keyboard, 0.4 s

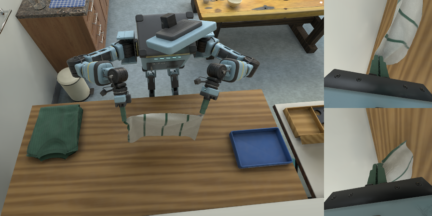R -179 821 404, 9 70 -70, -9 71 70, 2. L 208 824 447, -29 61 -74, -13 74 66, 2. Base. Camera 1172, 1 87 49, 100 -1 0

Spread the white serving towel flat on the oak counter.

L> x2
